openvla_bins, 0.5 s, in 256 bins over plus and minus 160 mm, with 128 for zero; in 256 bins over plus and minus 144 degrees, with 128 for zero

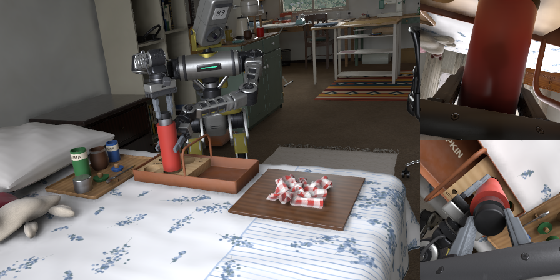R -171 -100 1581, 11 94 31, -78 27 -56, 43. L -164 31 1608, -37 68 -64, 89 4 -46, 70. Base. Camera 641, -11 -95 -30

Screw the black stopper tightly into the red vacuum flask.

128 128 129 127 123 126 140 128 128 128 128 128 128 139 128 128 128
